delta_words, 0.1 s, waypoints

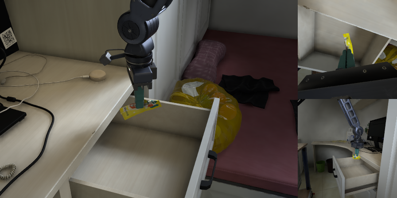R -25 492 761, -1 100 0, -21 0 98, 2. Camera 1271, 0 53 85, 100 0 0

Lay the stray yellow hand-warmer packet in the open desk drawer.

R right 35 down 96 near 12 tipaway 0 close 2
